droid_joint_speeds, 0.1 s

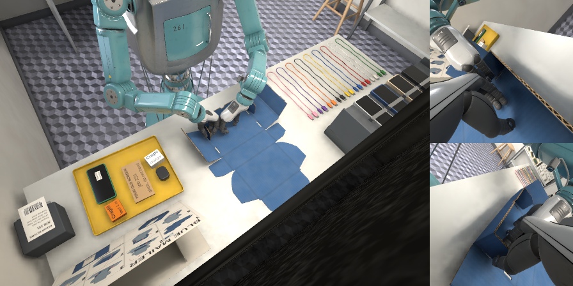R joints 32 20 -29 105 49 -88 -56, 462 -113 33, 21 -13 -97, -1 99 -13, 0, tips 11 37 124, 18 51 124, 3 52 125. L joints 44 7 -44 87 47 -80 -45, 477 -11 20, 11 10 -99, -2 100 9, 29, tips 15 -25 124, 21 -68 125, 4 -69 125. Torso joints 265. Base. Camera 892 -429 890, -38 32 -87, 56 83 6

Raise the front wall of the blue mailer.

[-0.08, 0.03, 0.05, 0.28, -0.08, -0.07, 0.08, 0.98, 0.000, 0.000, 0.000, -0.002, 0.013, -0.003, 0.002, 0.013, 0.001, 0.00, 0.00, 0.00, 0.01, 0.00, 0.00, 0.01, 0.58, 0.000, 0.000, 0.000, 0.001, -0.011, 0.005, 0.000, 0.000, 0.000, 0.000, 0.000, 0.000, 0.00]
